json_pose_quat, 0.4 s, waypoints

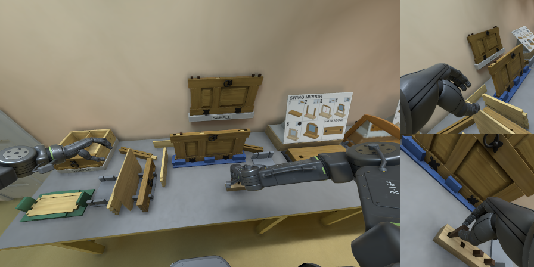R 449 -196 106, 0 0 -100, 100 1 0, 1, tips 13 29 104, 13 47 105, 6 38 53, -8 35 48, -18 34 44. L 497 331 303, 15 -55 -82, -83 38 -40, 35, tips 13 -16 104, 17 -63 105, 3 -64 105, -10 -64 102, -23 -66 92. Base. Head -5 43. Camera 136 -6 715, 73 -7 -68, -9 -100 0
{"right": {"position": [0.449, -0.196, 0.106], "rotation": [0.001, 0.704, 0.710, -0.001], "gripper": 0.001, "thumb": [0.013, 0.029, 0.104], "index": [0.013, 0.047, 0.105], "middle": [0.006, 0.038, 0.053], "ring": [-0.008, 0.035, 0.048], "little": [-0.018, 0.034, 0.044]}, "left": {"position": [0.497, 0.331, 0.303], "rotation": [0.077, 0.475, -0.828, 0.288], "gripper": 0.035, "thumb": [0.013, -0.016, 0.104], "index": [0.017, -0.063, 0.105], "middle": [0.003, -0.064, 0.105], "ring": [-0.010, -0.064, 0.102], "little": [-0.023, -0.066, 0.092]}, "base": [0.000, 0.000, 0.000], "head": [-0.091, 0.751]}

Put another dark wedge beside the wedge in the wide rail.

{"right": {"position": [0.468, -0.169, 0.175], "rotation": [0.001, 0.703, 0.711, -0.002], "gripper": 0.000, "thumb": [0.014, 0.037, 0.102], "index": [0.015, 0.039, 0.102], "little": [-0.018, 0.035, 0.043]}, "left": {"thumb": [0.013, -0.015, 0.104], "middle": [0.004, -0.064, 0.105], "ring": [-0.010, -0.063, 0.102], "little": [-0.023, -0.065, 0.092]}}
